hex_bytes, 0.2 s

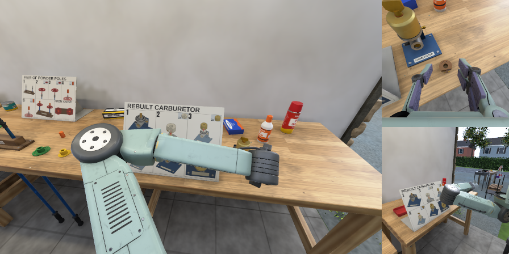R 249 440 380, 35 74 57, 84 1 -54, 58. Base. Head 4 32. Camera 513, 0 53 85, 100 0 0

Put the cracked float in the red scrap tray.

7E280981F8098187D8851800800800800800
